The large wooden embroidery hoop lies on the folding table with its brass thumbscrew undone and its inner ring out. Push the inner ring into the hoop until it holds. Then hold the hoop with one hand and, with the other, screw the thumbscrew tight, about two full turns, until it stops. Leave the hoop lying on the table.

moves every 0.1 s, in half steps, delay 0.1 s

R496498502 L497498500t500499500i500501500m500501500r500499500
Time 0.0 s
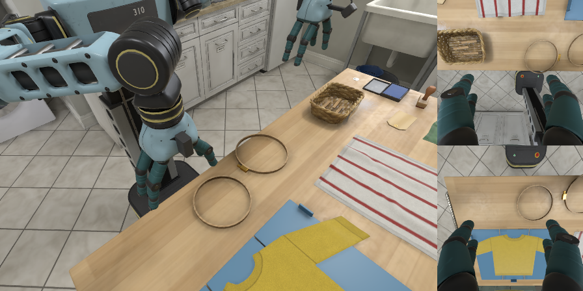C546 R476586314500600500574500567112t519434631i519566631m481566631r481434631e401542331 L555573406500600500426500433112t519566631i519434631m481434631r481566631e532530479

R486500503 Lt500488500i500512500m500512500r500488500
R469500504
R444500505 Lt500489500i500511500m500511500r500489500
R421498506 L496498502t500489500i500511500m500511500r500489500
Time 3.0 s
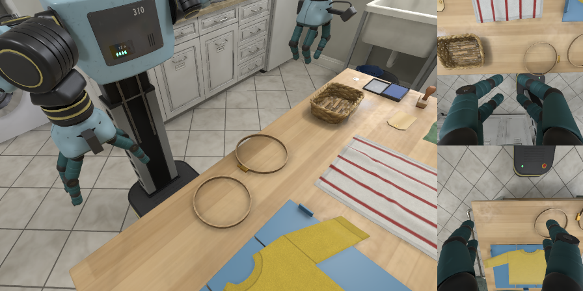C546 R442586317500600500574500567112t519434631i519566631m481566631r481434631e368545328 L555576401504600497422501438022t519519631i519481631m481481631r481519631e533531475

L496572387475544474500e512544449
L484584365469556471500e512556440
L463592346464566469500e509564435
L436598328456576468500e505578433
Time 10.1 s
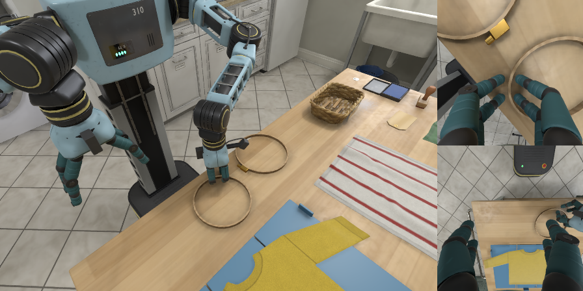C546 R442586317500600500574500567112t519434631i519566631m481566631r481434631e368545328 L490640353500600498519498402013t519514631i519485631m481485631r481513631e514574427

Lt500496500i500505500m500505500r500494500
Lt500496500i500505500m500505500r500494500
Lt500496500i500505500r500494499
L499500504t500496500i500505500m500505500
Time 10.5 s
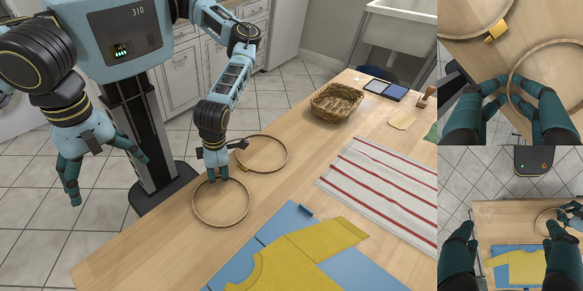C546 R442586316500600500574500567112t519434631i519566631m481566631r481434631e368545328 L491640353500600498519498402003t519510631i519490631m481489631r481508632e514574427

Lt500499500i500501500m500501500r500498499
L499502504t500493496i500512494m500512494r500487493
Lt500485492i500522487m500523487r500476486
Lt500480488i500529481m500530481r500469479
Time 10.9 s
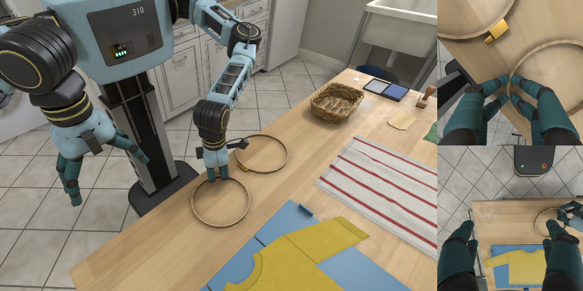C546 R442586317500600500574500567112t519434631i519566631m481566631r481434631e368545328 L490640353500600498519498402000t518508630i519492630m481491630r481507631e514574427

Lt500482489r500470480
Lt500482490m500528482
L500502503r500471481
Lt501483491
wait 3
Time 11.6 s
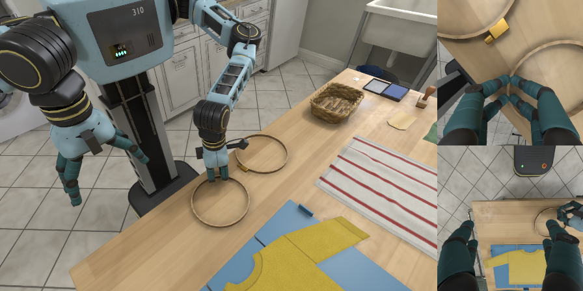C546 R442586317500600500574500567112t519434631i519566631m481566631r481434631e368545328 L490640353500600498519498402000t518507630i519493630m481491630r481506631e514574427

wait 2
L502480504
L503460508
L518442528
L536440553503498500500
L557452580504496501500
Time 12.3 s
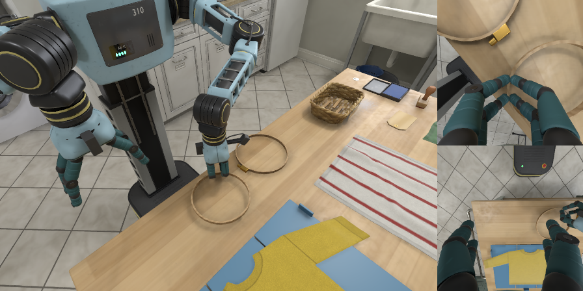C546 R442586316500600500574500567112t519434631i519566631m481566631r481434631e368545328 L492634355501600498519498402000t518507630i519493630m481491630r481506631e518571430

L569472599506494503500
L577486610509494503500
L580494613509494503500
L579496615509494503500
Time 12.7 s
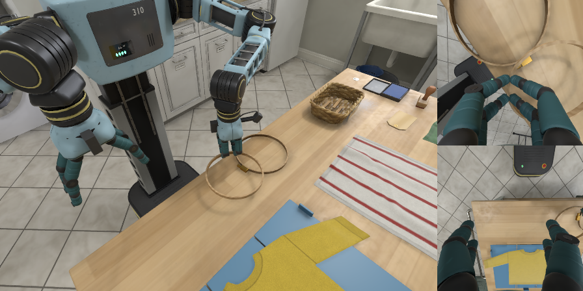C546 R442586317500600500574500567112t519434631i519566631m481566631r481434631e368545328 L504629372500600500522501402000t518507630i519493630m481491630r481506631e529569447

L578496613509494503500
L570498604509494503500
L561502587507496501500
L543510562506496500500
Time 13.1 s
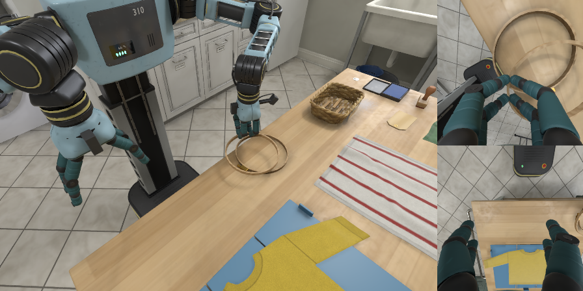C546 R442586317500600500574500567112t519434631i519566631m481566631r481434631e368545328 L517628390498600504525504403000t518507630i519493630m481491630r481506631e535567464

L527514541506498500500
L512512522
hold
L502502504
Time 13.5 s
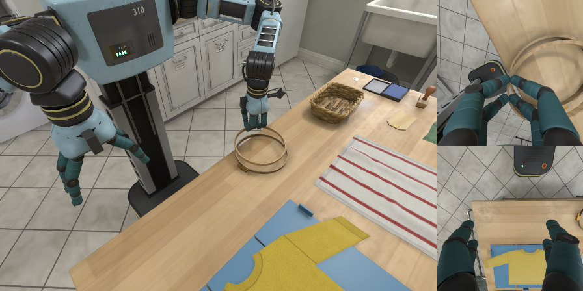C546 R442586317500600500574500567112t519434631i519566631m481566631r481434631e368545328 L521631397498600507526507404000t518507630i519493630m481491630r481506631e535568468

hold
hold
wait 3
L499500499
hold
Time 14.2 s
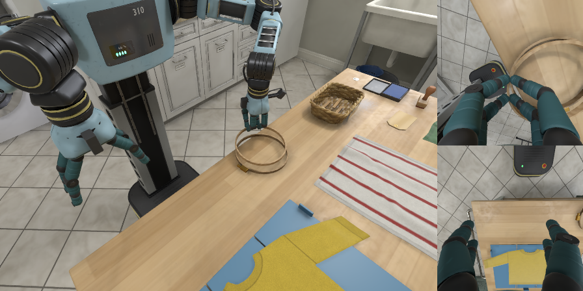C546 R442586317500600500574500567112t519434631i519566631m481566631r481434631e368545328 L522631397498600507526507404000t518507630i519493630m481491630r481506631e535568468

hold
L499498501
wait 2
L501504501501500501500
L503510500504500501500
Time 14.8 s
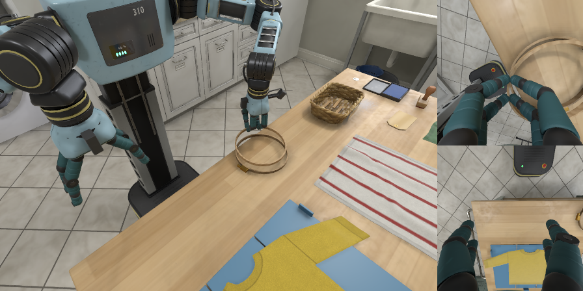C546 R442586317500600500574500567112t519434631i519566631m481566631r481434631e368545328 L522631397498600507526508404000t518507630i519493630m481491630r481506631e535568468

L501516499504500501500
L501520499
L500518500
L500514500503500500500m499529482
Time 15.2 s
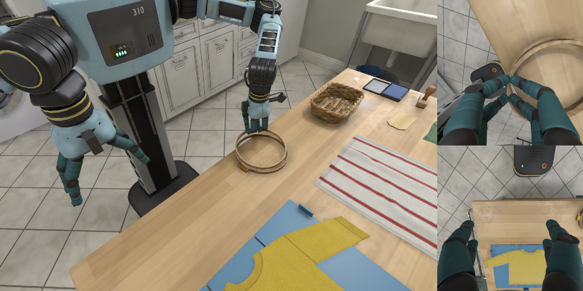C546 R442586317500600500574500567112t519434631i519566631m481566631r481434631e368545328 L522634396497600509526510404000t518507630i519493630m481491630r481506631e535569466

L500510497500500500500
L501508493
L500510494496500499500
L500512497493500499500
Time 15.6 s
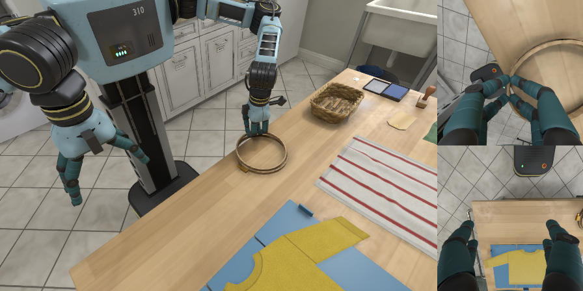C546 R442586317500600500574500567112t519434631i519566631m481566631r481434631e368545328 L522636395497600509526510404000t518507630i519493630m481491630r481506631e534570465

L499512501491500497500
L499510504491500497500
hold
hold
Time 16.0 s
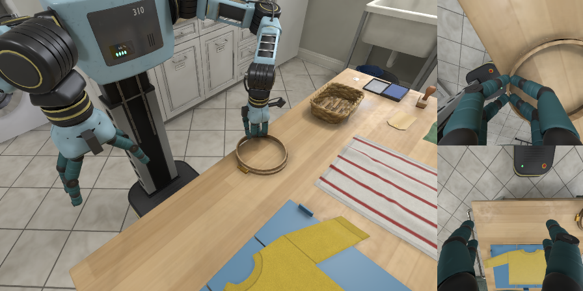C546 R442586317500600500574500567112t519434631i519566631m481566631r481434631e368545328 L522638395498600505526505404000t518507630i519493630m481491630r481506631e534570467

hold
hold
L497484503503496500500
L494470503504492501500
L490462502507488501500t501484492i499528482m499529481r499471481
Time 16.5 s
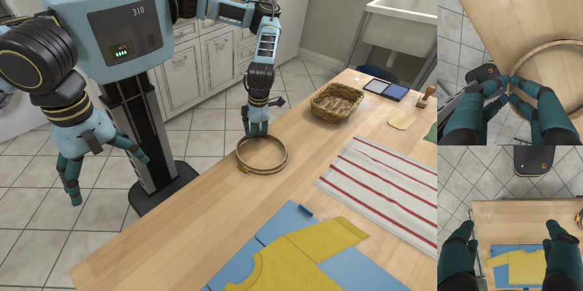C546 R442586317500600500574500567112t519434631i519566631m481566631r481434631e368545328 L522636395498600506528506404000t518507630i519493630m481491630r481506631e535570467

L487464499510484504500
L489472498511484502500
L491480497509486503500
L494488500
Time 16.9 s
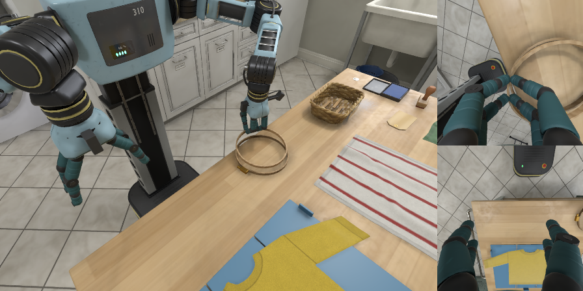C546 R442586317500600500574500567112t519434631i519566631m481566631r481434631e368545328 L520631395496599511536512408000t518507630i519493630m481491630r481506631e534568464

L496494502501496501500
hold
hold
hold
L500508500499500499500
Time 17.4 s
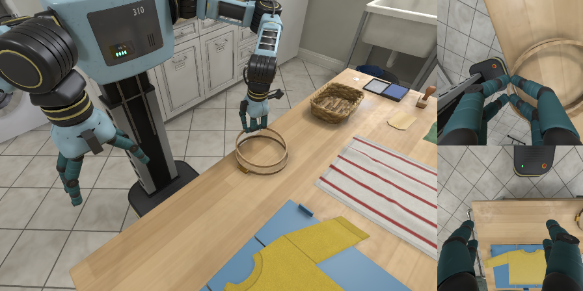C546 R442586317500600500574500567112t519434631i519566631m481566631r481434631e368545328 L520630395495599512538513408000t518507630i519493630m481491630r481506631e534568464

L501516499494500497500
L501520499
L500522500
L499518501500500500500
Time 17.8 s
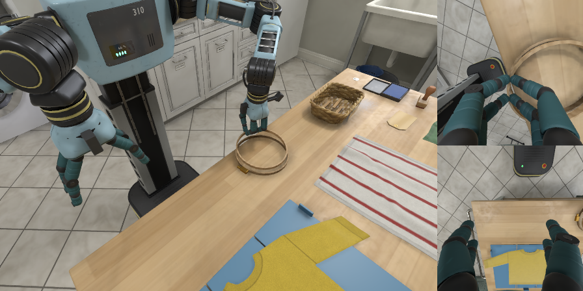C546 R442586317500600500574500567112t519434631i519566631m481566631r481434631e368545328 L520633394496599509538510408000t518507630i519493630m481491630r481506631e534570464

L499516499
L501510496
L504508493499500499500
L501510496496500499500
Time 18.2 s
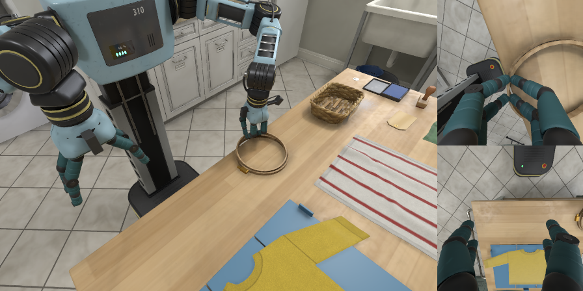C546 R442586317500600500574500567112t519434631i519566631m481566631r481434631e368545328 L521636393496599510538510408000t518507630i519493630m481491630r481506631e534570463

L499512499494500497500
L497512503491500497500
L499510504493500496500
L499506504
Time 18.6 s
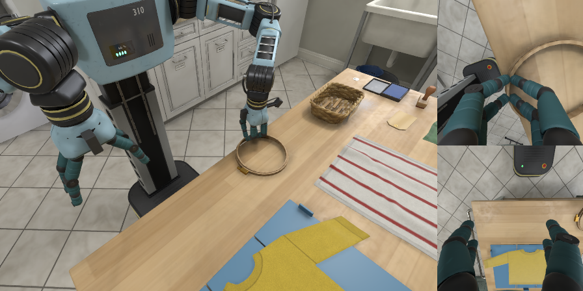C546 R442586317500600500574500567112t519434631i519566631m481566631r481434631e368545328 L521638393498600506538506408000t518507630i519493630m481491630r481506631e534571465

hold
hold
hold
R507502507498494496500 Lt500492496i499515492m499516492r499485492
R517508511498486493500 Lt500501500i500501500m500499500r500499500
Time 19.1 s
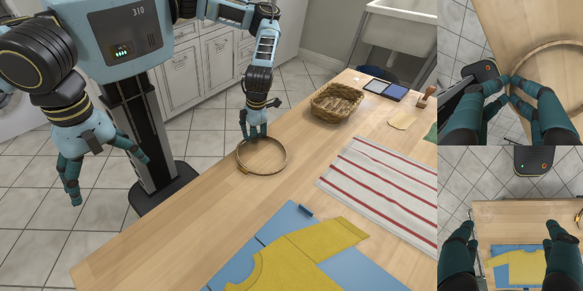C546 R443586317501600500573499568112t519434631i519566631m481566631r481434631e368545328 L520638393498600505538506408000t518508630i519493630m481491630r481506631e534571465

R532514516497478489500 L500494503t500502500i500498500m500498500r500502500
R542518520494472486500 L500490503t500504500i500496500m500496500r500504500
R552522524492466482500 L499484501t500510500i500489500m500490500r500513499
R556524525492462479500 L500482500t500525500i500476500m500477500r500527499
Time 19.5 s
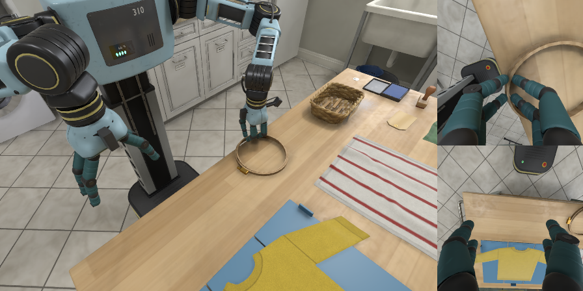C546 R450589319508600498562497578112t519434631i519566631m481566631r481434631e370546328 L521637393498600505538505408009t518513630i519488631m481486631r481511631e534571465

R558526526494460478500 L504486487497500500500t500532501i500468500m500468500r500534500
R558526526492460479500 L509494473t500536500i500463500m500463500r500538500
R556526525492458479500 L515500454496498499500t500534500i500463500m500466500r500536500
R557526523492458479500 L521502443494498497500m500475499
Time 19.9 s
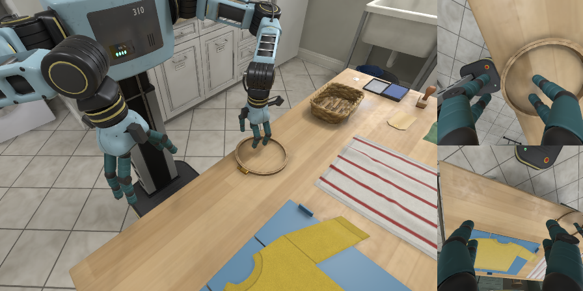C546 R460593323520598497541494591112t519434631i519566631m481566631r481434631e373549327 L522636389498600504539504408089t518555632i519449632m481448632r481552632e534571462

R559528525494458478500 L522502438
R559526525494460478500 L519500441494500497500
R558526526494460478500 L517500453494500497500
R559526525494460478500 L511498464494500497500m500499500r500501500
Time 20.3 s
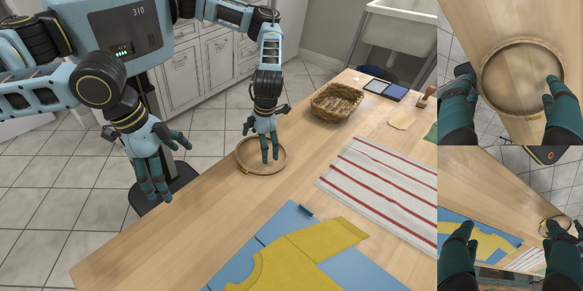C546 R471598327533594500517494598112t519434631i519566631m481566631r481434631e376552326 L526636379499600502539502408112t518566631i519434631m481435631r481566631e531571454

R559526525492460479500 L506498481
R559528525492460479500
R559526525492460479500e533518500
R557528523494460478500e527520500
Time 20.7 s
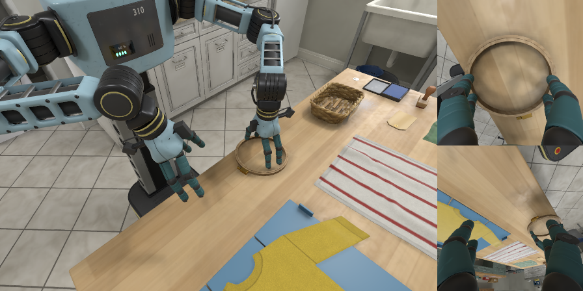C546 R482603332543590505492498600112t519434631i519566631m481566631r481434631e381555326 L527636376500600500539500408112t518566631i519434631m481434631r481566631e531571452

R557528523494460478500 Le500496497
R557528523494460478500
R559526525492460479500
R557528523492460479500
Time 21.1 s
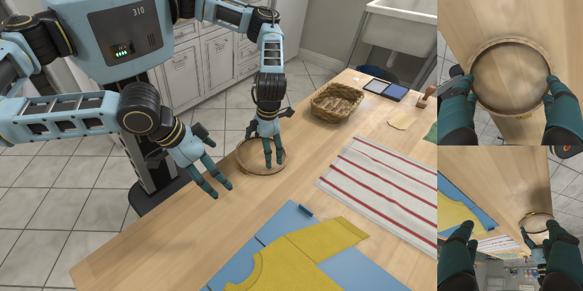C546 R493608336552584515465505594112t519434631i519566631m481566631r481434631e387559327 L527636376500600500539500408112t518566631i519434631m481434631r481566631e531571452

R559528522491460478500 L499500501
R560528523494460478500
R565534527494460478500
R566540534492462479500
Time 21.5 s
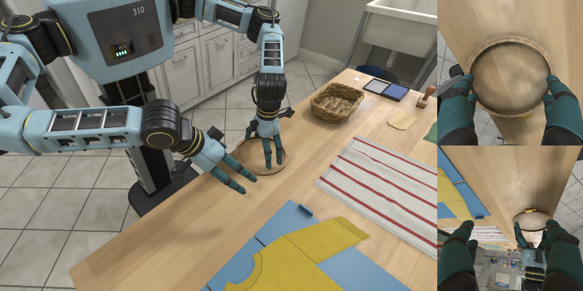C546 R503613340557579524447513584112t519434631i519566631m481566631r481434631e395565329 L527636376500600500539500408112t518566631i519434631m481434631r481566631e531571452

R562548539494472483500
R552550541497482489500
R538546535
R525536529
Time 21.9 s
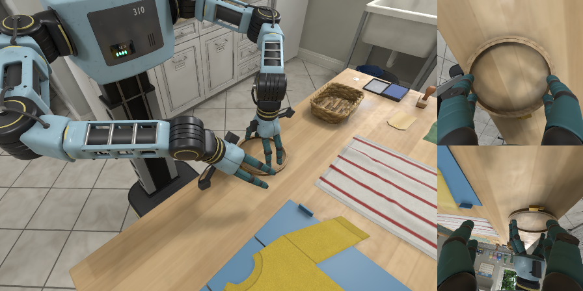C546 R513621346559575530437519575112t519434631i519566631m481566631r481434631e404571333 L527636376500600500539500408112t518566631i519434631m481434631r481566631e531571452

R512522517499500499500
hold
hold
hold
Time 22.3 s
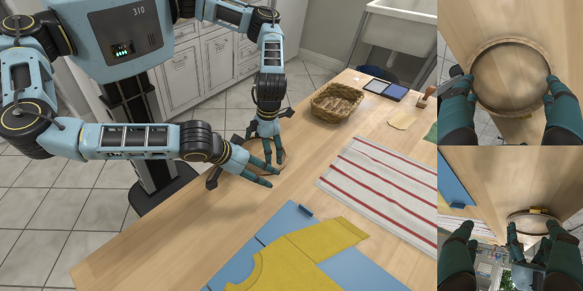C546 R515624348559575530437520575112t519434631i519566631m481566631r481434631e406573334 L527636376500600500539500408112t518566631i519434631m481434631r481566631e531571452

R499498501 Lt500506497i500494497m500494497r500506497
Lt500510495i500490495m500491496r500510495
Lm500491496
Li500494497
hold
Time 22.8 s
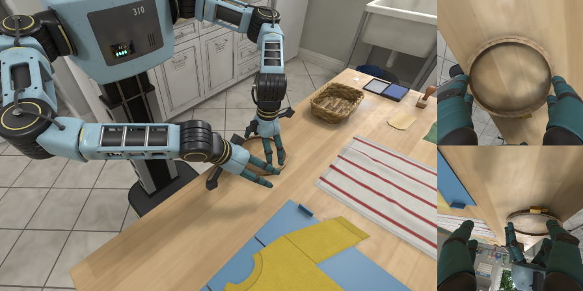C546 R515624348559575530437520575112t519434631i519566631m481566631r481434631e406572334 L527636376500600500539500408112t518575627i519426627m481426627r481575627e531571452

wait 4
L497502503
L496506502
L494510500
L494512500
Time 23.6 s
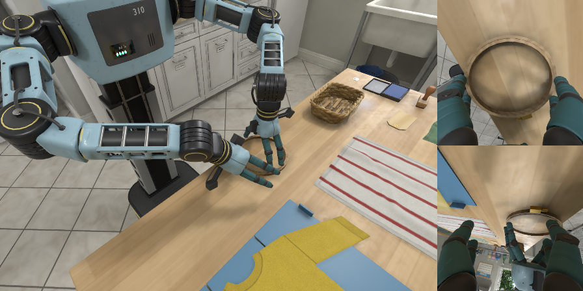C546 R515624348559575530437520575112t519434631i519566631m481566631r481434631e406572334 L527637376500600500539500408112t518576626i519424626m481424627r481576626e531571452

L496512502
L497510503
L499510501
L499510501
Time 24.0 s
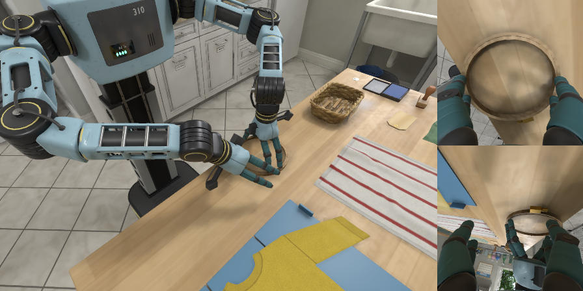C546 R515624348559575530437520575112t519434631i519566631m481566631r481434631e406572334 L526639376500600500539500408112t518576626i519424626m481424627r481576626e530572452

L499512501
L499514501t501500501
L499516501i500501501r500499501
L499520501i500503502
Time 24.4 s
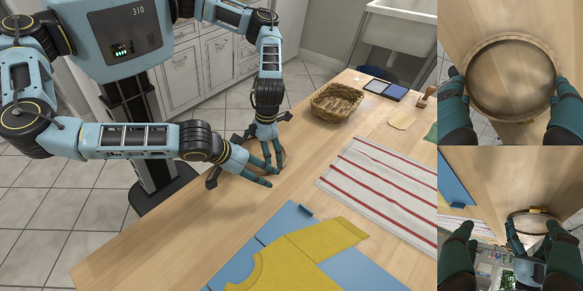C546 R515624348559575530437520575112t519434631i519566631m481566631r481434631e406572334 L526640376500600500539500408112t519577626i519423625m481422626r481577626e530572452

L499522501t501497502i500504503m500504502r500497503
L499526501i500506504m500506504r500495503
L499528501
L501502499500500500500m500504502r500501499
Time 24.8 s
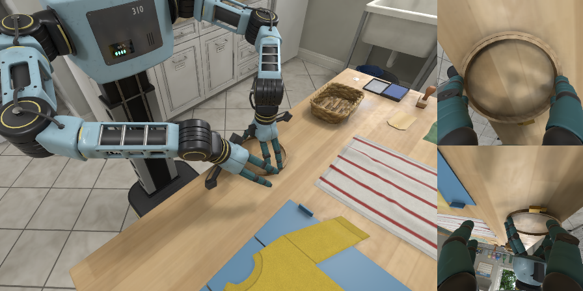C546 R515624348559575530437520575112t519434631i519566631m481566631r481434631e407573334 L526640376500600499539499408112t519577626i519420625m481420625r481578626e530573451

L501500501501500501500m500505503r500502498
Lr500503498
L499504501i500505503r500502498
Li500504502r500499500
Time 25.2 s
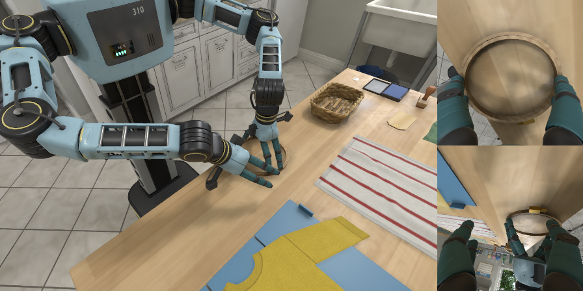C546 R515624348559575530437520575112t519434631i519566631m481566631r481434631e406573334 L526640376500600500539500408112t519577626i519421625m481422625r481580624e530572452

Lr500497502
R499500501
L499508501
L497512503
L497516503
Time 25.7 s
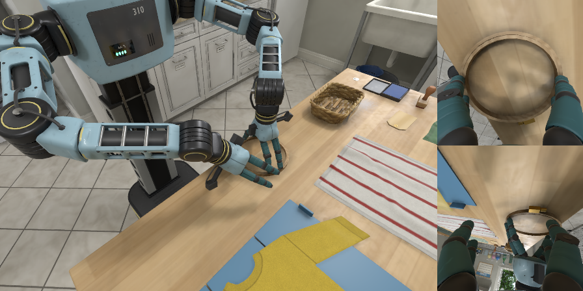C546 R515624348559575530437520575112t519434631i519566631m481566631r481434631e406573334 L526640376500600499539499408112t520577626i519422625m481422626r481578625e530572452

L499520501r500496502
L499522501m500504502r500495502
L499526501r500494503
L497528503r500492504
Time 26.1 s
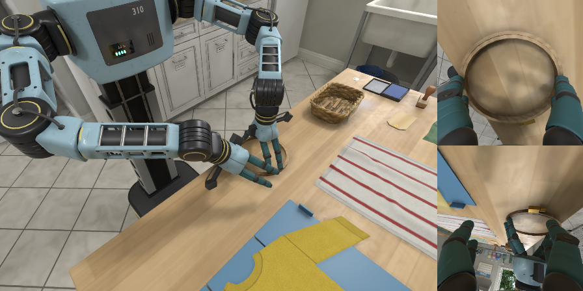C546 R515624348559575530437520575112t519434631i519566631m481566631r481434631e406573334 L526640376500600499539499408112t520578626i519420624m481420625r481578625e530573451

L499532504r500491505
L499536504
L500538503
L501540501
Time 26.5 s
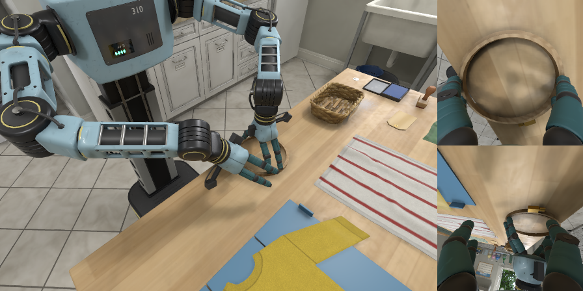C546 R514624349559575530437520575112t519434631i519566631m481566631r481434631e407573334 L526641376501600498539497408112t520580624i519418623m481418623r481580624e530573452

L503540500i500507504m500507504r500492504
L503540500m500507504
L504502496501500501500i500507505m500506504
Li500507504r500490506
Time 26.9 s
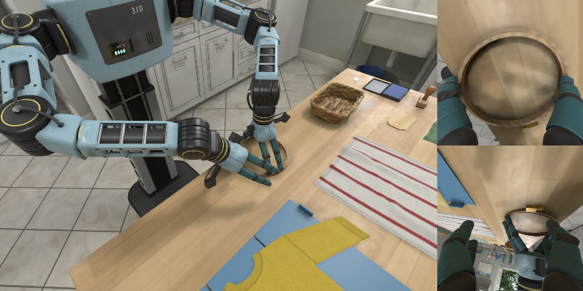C546 R514624349559575530437520575112t519434631i519566631m481566631r481434631e407573334 L526642376503600494539494408112t520583623i519416622m481417622r481582622e531574454

hold
hold
L497504503
hold
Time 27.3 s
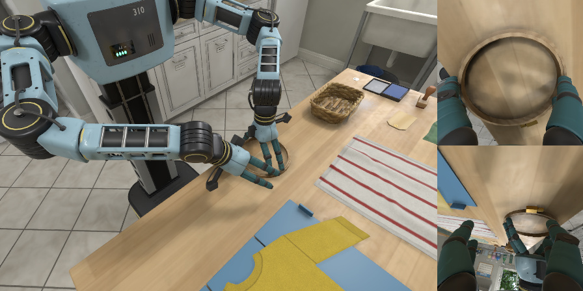C546 R515624348559575530437520575112t519434631i519566631m481566631r481434631e406573334 L526641375502600494539493408112t520580625i519418622m481418623r481579625e531573454

R499500501 L499504501
L500498500i500502501
L500492500r500495503
L500484500
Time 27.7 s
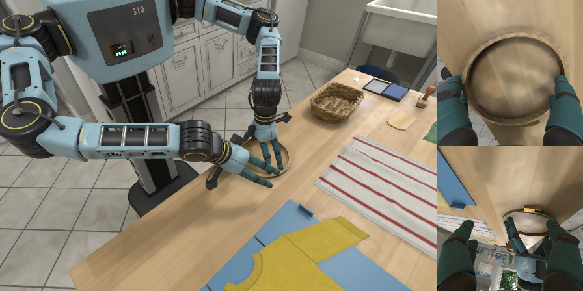C546 R515624348559575530437520575112t519434631i519566631m481566631r481434631e406573334 L526641375502600495539495408112t520576627i519421624m481421625r481575627e531573454

L500476497t501498501i500503501
L503472491m500503501r500498501
L504476490i500502501m500502501
L504486493
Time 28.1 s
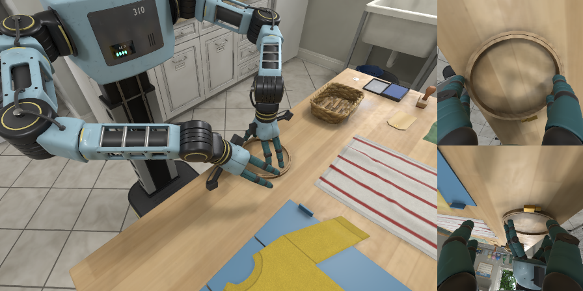C546 R515624348559575530437520575112t519434631i519566631m481566631r481434631e406573334 L527638374501600496539495408112t520574628i519423625m481424627r481571629e531571452

hold
hold
R497500503
hold
Lt499502499i500501501m500501500r500502499
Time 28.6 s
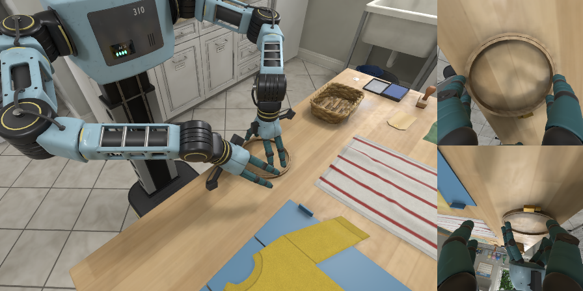C546 R515624348559575530437520575112t519434631i519566631m481566631r481434631e406573334 L528636374501600496539496408112t521574628i519424625m481425627r481571629e531571452

R499498501 Lt498500499i500502502r500504498
hold
hold
hold
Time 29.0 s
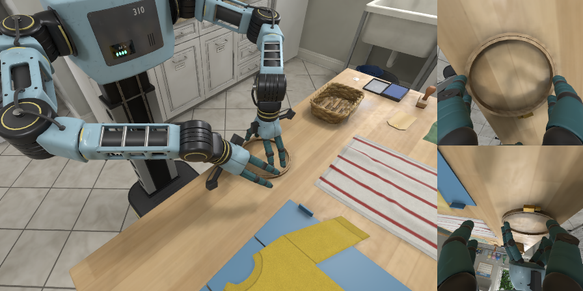C546 R515624348559575530437520575112t519434631i519566631m481566631r481434631e406573334 L528637374501600496539496408112t519574627i519426627m481426627r481574628e531571452

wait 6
L501502499504500501500
L501506496509502503500
L501508496
L500510497
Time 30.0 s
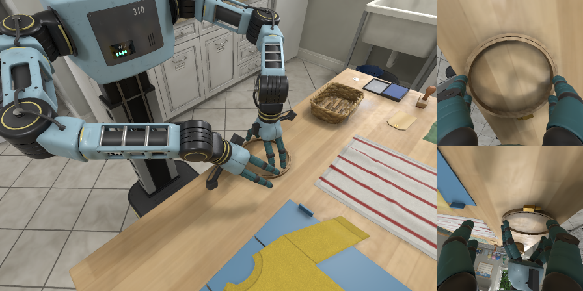C546 R515624348559575530437520575112t519434631i519566631m481566631r481434631e406573334 L528637373500600499539499408112t519574627i519426627m481426627r481574628e530571449

L500510500
L499510501500500500500
L497510503
L497510503
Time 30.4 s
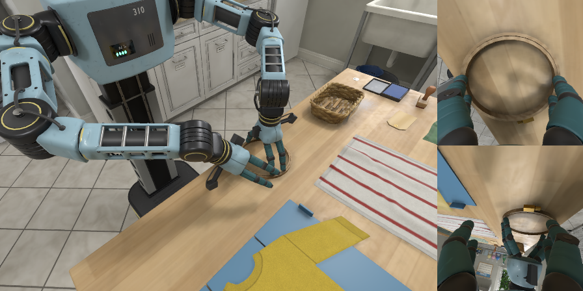C546 R515624348559575530437520575112t519434631i519566631m481566631r481434631e406572334 L528639373500600500539500408112t519574627i519425627m481426627r481575627e529572449

L499514501m500500501r500499500
L499516501t500500501m500502502
L499518501r500499500
L499522501i500503502m500504503r500498501
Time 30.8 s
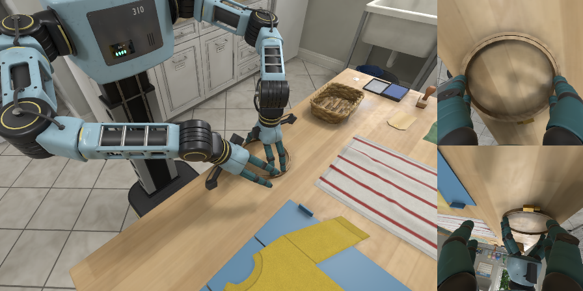C546 R515624348559575530437520575112t519434631i519566631m481566631r481434631e406573334 L528639373500600500539500408112t519575627i519425627m481424627r481575627e529572448

L499526501t499498502i500504502m500505503r500497502
L500530503
L499532504
L499500501i500501501r500499501
